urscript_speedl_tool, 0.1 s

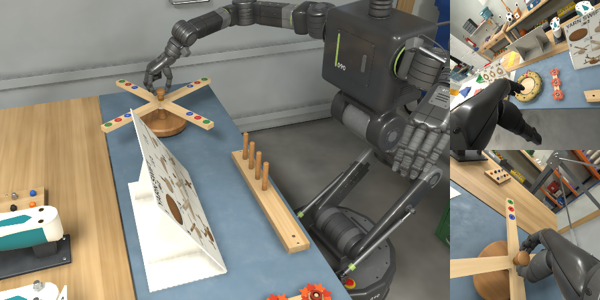R -233 701 1365, 0 100 0, -96 0 -28, 28, tips 14 24 124, 25 66 126, 6 68 125, -10 40 58, -21 39 53. L 361 468 653, 0 100 0, 70 0 71, 96, tips 15 12 123, 21 -106 124, 4 -106 125, -13 -107 122, -28 -104 102. Base. Camera 852, 0 58 82, 100 0 0

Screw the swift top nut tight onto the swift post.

speedl(in_tool([-0.006, 0.002, 0.004, 0.02, 0.02, 2.05]), a=5) # right
rq_move(220) # right
set_thumb([0.000, 0.000, 0.000]) # right
set_index([0.000, 0.000, 0.000]) # right
set_middle([0.000, 0.000, 0.000]) # right
set_ring([0.001, 0.007, -0.012]) # right
set_little([0.000, 0.000, 0.000]) # right
speedl(in_tool([0.000, 0.000, 0.000, 0.00, 0.00, 0.00]), a=5) # left
rq_move(0) # left
set_thumb([0.000, 0.000, 0.000]) # left
set_index([0.000, 0.000, 0.000]) # left
set_middle([0.000, 0.000, 0.000]) # left
set_ring([0.000, 0.000, 0.000]) # left
set_little([0.000, 0.000, 0.000]) # left
set_base([0.000, 0.000, 0.00])
